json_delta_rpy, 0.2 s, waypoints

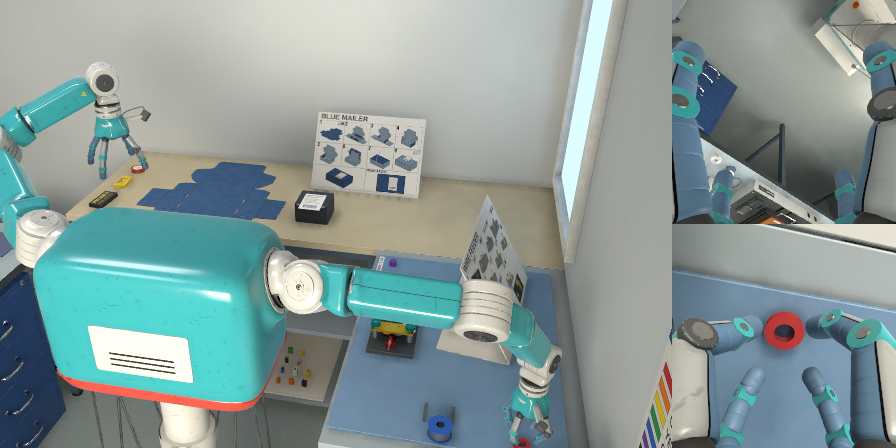R 140 -724 56, 0 0 -100, 58 82 0, 45, tips 0 -29 123, 30 0 123, 0 29 123, -30 0 124. L 416 308 486, 0 0 -100, 0 -100 0, 126, tips 0 73 123, 73 0 123, 0 -73 123, -73 0 123. Base. Camera -971 -534 1175, 85 18 -49, 20 -98 0

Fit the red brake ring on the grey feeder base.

{"right": {"position": {"x": 1.2, "y": -0.1, "z": -8.1}, "grip": 0.34, "thumb": {"thumb_x": 0.0, "thumb_y": 3.0, "thumb_z": -0.5}, "index": {"index_x": -3.5, "index_y": 0.0, "index_z": -0.5}, "middle": {"middle_x": 0.0, "middle_y": -2.5, "middle_z": -0.5}, "ring": {"ring_x": 4.0, "ring_y": 0.0, "ring_z": -1.0}}, "left": {"position": {"x": -0.3, "y": -0.1, "z": 0.1}}}
